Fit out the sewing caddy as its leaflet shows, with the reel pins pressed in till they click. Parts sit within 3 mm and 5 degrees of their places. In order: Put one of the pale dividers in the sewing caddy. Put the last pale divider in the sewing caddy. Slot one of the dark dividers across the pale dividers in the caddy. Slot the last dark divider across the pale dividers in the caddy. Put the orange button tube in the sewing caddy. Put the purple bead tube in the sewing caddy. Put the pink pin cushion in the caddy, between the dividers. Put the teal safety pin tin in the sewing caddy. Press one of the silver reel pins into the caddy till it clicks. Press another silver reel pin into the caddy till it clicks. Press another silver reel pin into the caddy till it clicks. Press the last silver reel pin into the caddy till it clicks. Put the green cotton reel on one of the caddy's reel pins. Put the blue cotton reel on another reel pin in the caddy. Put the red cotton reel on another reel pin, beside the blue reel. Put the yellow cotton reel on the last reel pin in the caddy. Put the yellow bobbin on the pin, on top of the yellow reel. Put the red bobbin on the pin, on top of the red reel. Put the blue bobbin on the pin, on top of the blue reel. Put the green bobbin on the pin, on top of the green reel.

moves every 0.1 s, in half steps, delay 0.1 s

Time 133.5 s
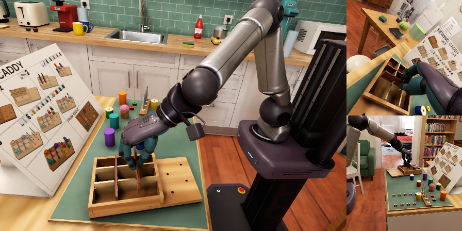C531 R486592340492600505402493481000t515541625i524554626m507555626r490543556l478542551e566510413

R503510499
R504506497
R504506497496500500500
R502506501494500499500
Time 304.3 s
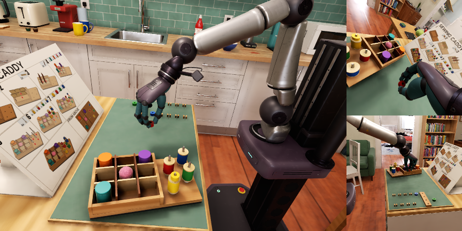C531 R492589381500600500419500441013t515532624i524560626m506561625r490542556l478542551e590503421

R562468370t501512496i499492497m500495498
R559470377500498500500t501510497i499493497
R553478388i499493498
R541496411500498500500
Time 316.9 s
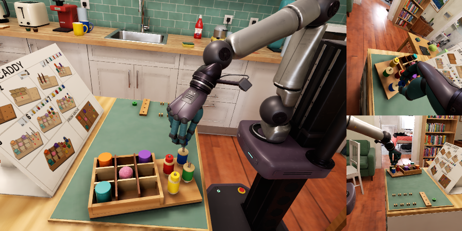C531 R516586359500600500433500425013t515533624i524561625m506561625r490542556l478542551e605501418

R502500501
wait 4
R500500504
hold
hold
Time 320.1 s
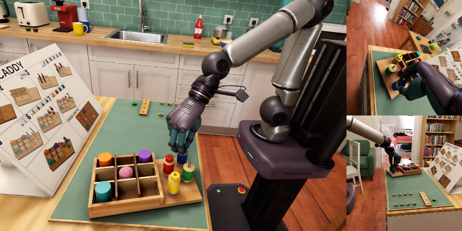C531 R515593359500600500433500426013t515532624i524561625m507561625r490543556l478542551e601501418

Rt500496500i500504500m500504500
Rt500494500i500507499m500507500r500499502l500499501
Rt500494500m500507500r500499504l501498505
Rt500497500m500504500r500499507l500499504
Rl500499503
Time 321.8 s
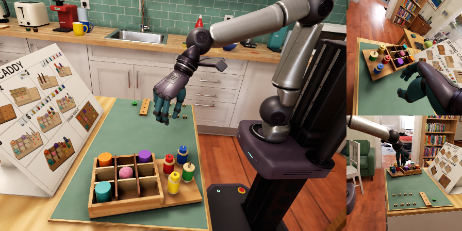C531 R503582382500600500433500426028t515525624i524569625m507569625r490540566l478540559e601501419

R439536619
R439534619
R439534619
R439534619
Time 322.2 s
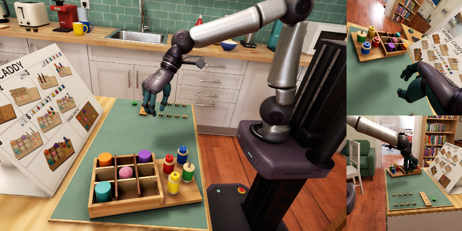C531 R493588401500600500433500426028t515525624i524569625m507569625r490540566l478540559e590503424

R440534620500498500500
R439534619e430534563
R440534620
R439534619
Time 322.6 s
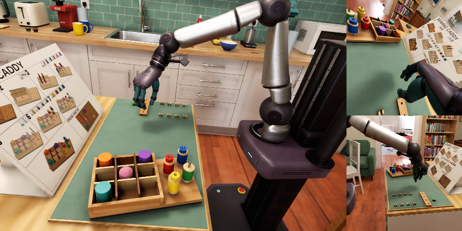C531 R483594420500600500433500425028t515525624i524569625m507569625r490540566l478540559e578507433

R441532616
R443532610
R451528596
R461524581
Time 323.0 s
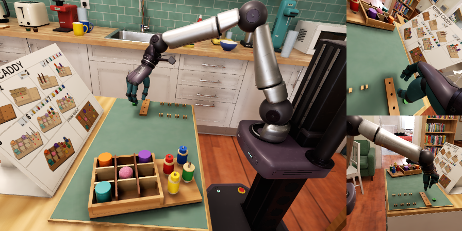C531 R472599439500600500434500425028t515525624i524569625m507569625r490540566l478540559e567514443

R472516557
R485508533
hold
hold
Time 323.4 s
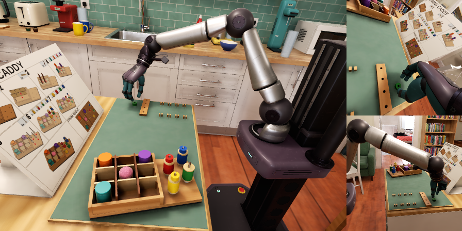C531 R467603451500600500434500425028t515525624i524569625m507569625r490540566l478540559e561520449

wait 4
R502498496
hold
R502496496
hold
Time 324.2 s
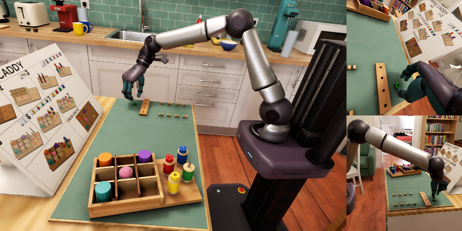C531 R467603451500600500434500425028t515525624i524569625m507569625r490540566l478540559e561520449

hold
hold
R503510499t500497500i500502500m500502500
R503522499
R503532499
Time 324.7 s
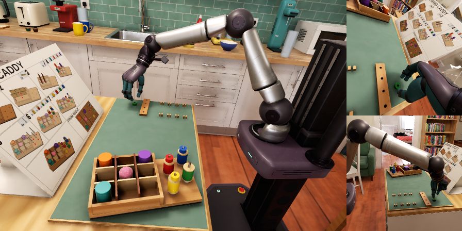C531 R467603450500600500434500425029t515525624i524569625m507569625r490540566l478540559e561520449

R503532499
R501528498
R501522498
hold
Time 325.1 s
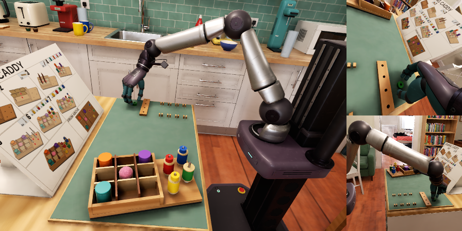C531 R467608450500600500434500425033t515522624i524571625m507571625r490540566l478540559e560522450

R502506501
R502500501502500501500
hold
hold
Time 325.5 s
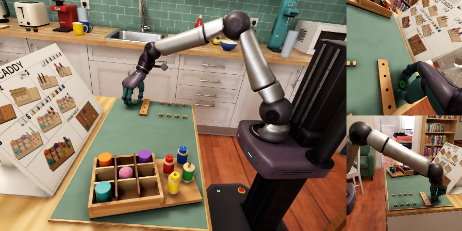C531 R467610450500600500434500425033t515522624i524571625m507571625r490540566l478540559e559522451

hold
Rt500505500i500497500m500495500
hold
Rt500505500m500495500
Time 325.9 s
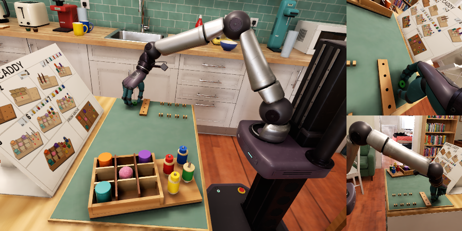C531 R466610450500600500434500425029t515525624i524569625m507568625r490540566l478540559e559522451

Rt500504500i499497501m500495500
Rt500503500m500495500
Rt500503500i500496500m500495500
Rt500504500i500494500m500495500
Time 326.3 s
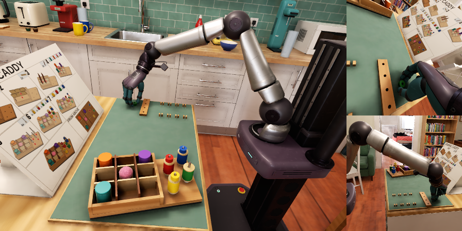C531 R466610450500600500434500425020t515529624i523566626m507562625r490540566l478540559e559522451

Ri500494500m500495500
Rt500499500i500495500m499500500
R503500499t500501499i500498499m499498499
Rt500507498i500497499m499496498
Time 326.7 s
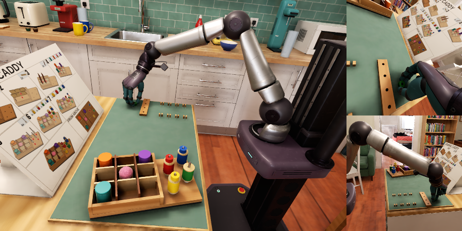C531 R466610450500600500434500425016t515529625i524561626m506560626r490540566l478540559e559522451

Rt501513497i499496499m500494498r500500497l501500498
Ri499496499
Rr500500497l501500497
R501492498i499495498r500500497
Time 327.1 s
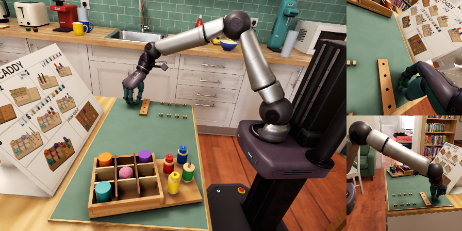C531 R467610450500600500434500425013t515531624i524561626m506559626r490540563l479540557e560522451

R502478496t500510497l500500498
R508464486r500500497l500500498
R518454471
R527454449500502500500r500501497l500501498
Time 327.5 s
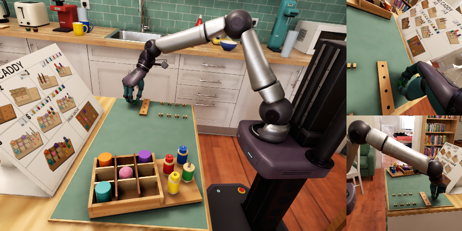C531 R467606449500600500434500425013t515532624i524561625m506559626r490540560l479540555e560521450

R538460429
R546466409r500501498l500501498
R555472393500502500500
R560474383500504500500r500501498l500501498
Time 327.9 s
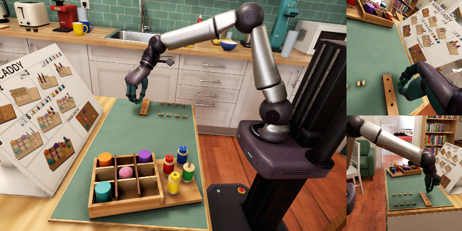C531 R473600438500600500433500426013t515532624i524561625m506559626r490541558l479541552e567515444

R563474377
R564474376498504499500
R564474376t501511497m500494497r499501499
R565474374500504500500t501513497i499494498m500493497r499502499
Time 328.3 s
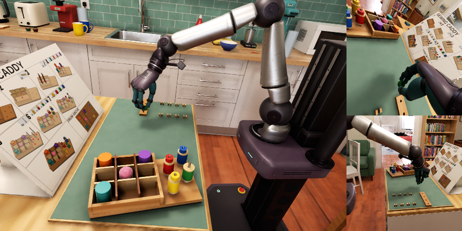C531 R483596418500600500431500427013t515532624i524561625m506559626r490542556l478542551e577508434

R564474376500504500500t501513496i499493498
R565474374500504500500
R564474376t501514496m499493497
R564474376500504500500
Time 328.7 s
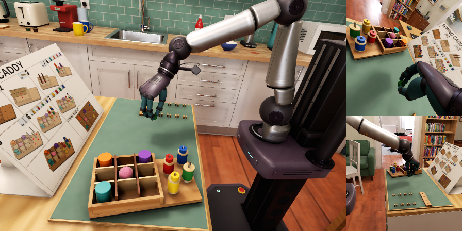C531 R493592397500600500430500429013t515532624i524560625m507559625r490543556l478542551e588503425

R566474376
R564474376498504499500
R564474376
R564474376498504499500
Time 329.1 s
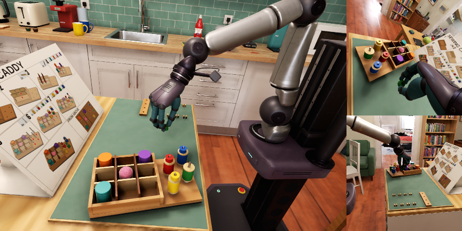C531 R503588376500600500428500430012t515532624i524561625m506559625r490543556l478542551e598501420

R564472376
R564474380499504502500
R558480388
R548492406
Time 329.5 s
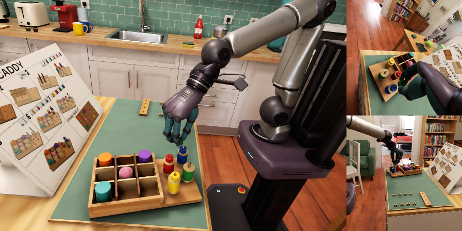C531 R513584356500600500427500432012t515532624i524561625m506559625r490543556l478542551e603501418

R537510431500502500500
R524518456
R513516480498502499500
hold
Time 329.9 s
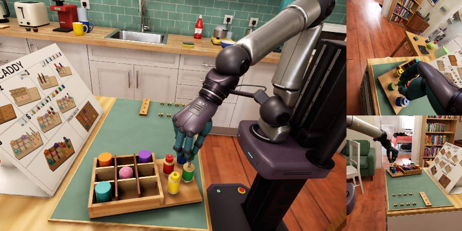C531 R519585345500600501426500432012t515532624i524561625m506559625r490543556l478542551e601501417

hold
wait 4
R500500504
R501500507
hold
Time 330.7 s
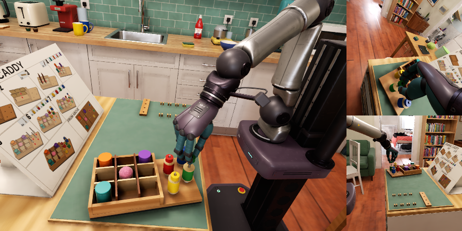C531 R519586344500600500426500433012t515532624i524561625m506559625r490543556l478542551e601501417

hold
R501498503502500501500
hold
hold
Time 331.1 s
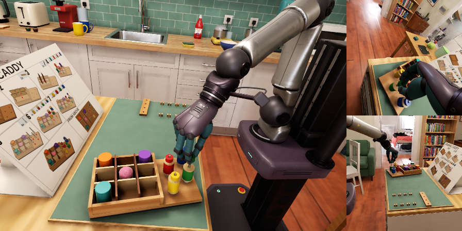C531 R519586345500600500426500433012t515532624i524561625m506559625r490543556l478542551e601501417

R502504501
R502508501
R502512501
R501512503
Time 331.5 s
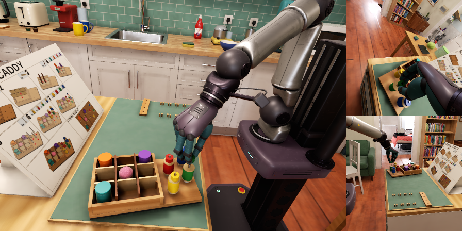C531 R519587344500600500426500433012t515532624i524561625m506559625r490543556l478542551e600501417

R501512503
R501512503
Ri498492497
hold
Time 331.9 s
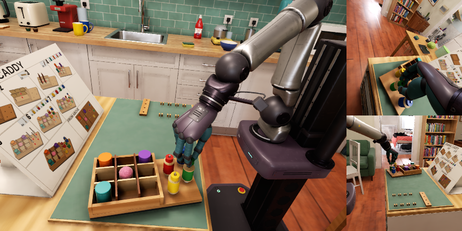C531 R519589344500600501426500433012t515532624i524561625m506559625r490543556l478542551e599501417

hold
Rt501511497i499494498m500494498
Rt500509497m500495498
hold
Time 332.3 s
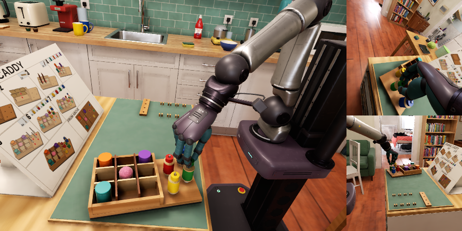C531 R519589344500600501426500433013t515532624i524560625m506559625r490543556l478542551e599501417

R501502503
R501510503i499495499
R501516503
R501516503
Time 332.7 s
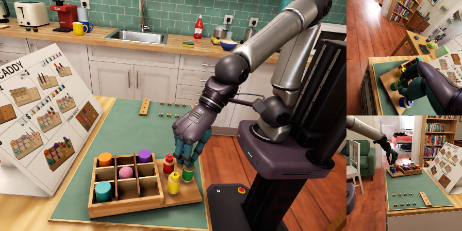C531 R519590344500600500426500433013t515531624i524560625m506559625r490543556l478542551e599501417

R501512503
hold
hold
hold
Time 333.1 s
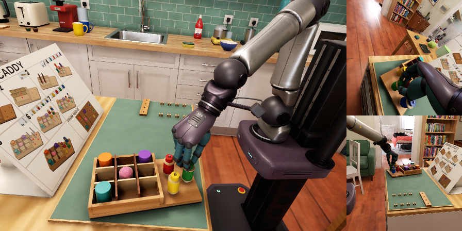C531 R519592344500600500426500433013t515531624i524560626m506559625r490543556l478542551e597501417

hold
hold
Rt500505499i499497499m500498499
Rt499500500i500499500m500499500
Rt500498500i500502500m500502500
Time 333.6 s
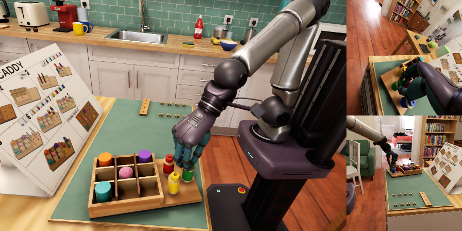C531 R519592344500600500426500433014t515531624i524560626m506559625r490543556l478542551e597501417

Rt500496500i500505500m500504500
Rt500494500i500509500m500510500r500499502l500499501
Ri500507500m500509500r501496503l501497503
Rt500498500i500504500m500505500r500499505l500499504
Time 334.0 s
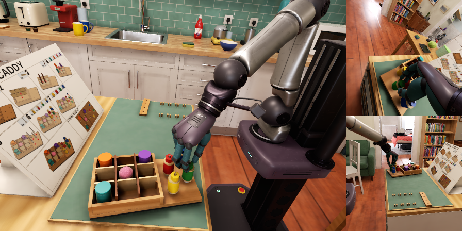C531 R519593345500600501426500433025t515526624i524567626m506566626r490543557l478541551e597501417

Rr500499504l500499503
R502490501i500499500r500500507l500501504
R502476501r500499505l501499505
R495458504500506500500r500500504
